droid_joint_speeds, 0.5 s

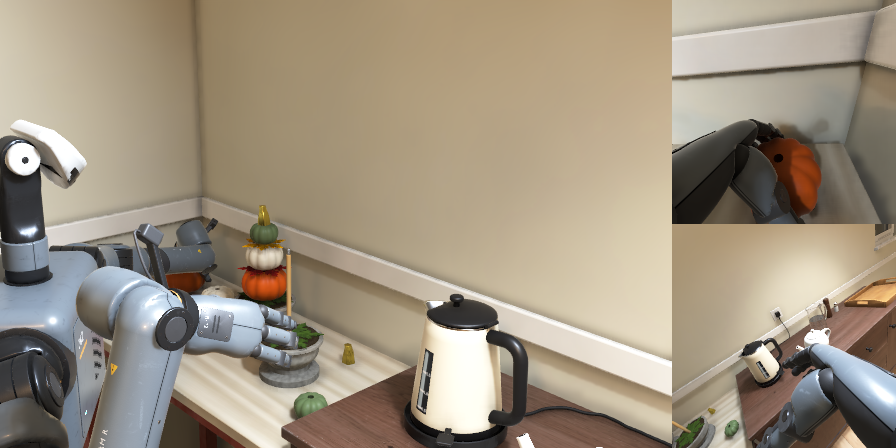R joints 18 52 43 131 -84 98 -104, 360 -201 403, 12 84 -53, 97 -20 -10, 96, tips 17 -13 122, 29 106 123, 6 107 125, -18 107 121. L joints -4 73 3 40 32 -61 125, 218 961 40, 27 42 -86, 84 -54 0, 96, tips 17 20 117, 30 -113 120, 6 -114 120, -19 -114 117. Torso joints 523. Base. Camera 355 -1151 833, 12 95 -29, 99 -13 1

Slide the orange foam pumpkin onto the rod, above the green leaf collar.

[0.00, 0.00, 0.00, 0.00, 0.00, 0.00, 0.00, 0.00, 0.000, 0.000, 0.000, 0.000, 0.000, 0.000, 0.000, 0.000, 0.000, 0.000, 0.000, 0.000, 0.01, 0.00, 0.00, 0.00, 0.00, 0.00, 0.00, 0.09, 0.004, -0.027, 0.010, -0.001, 0.010, 0.004, 0.000, 0.013, 0.003, 0.001, 0.012, 0.003, 0.000, 0.000, 0.000, 0.000]
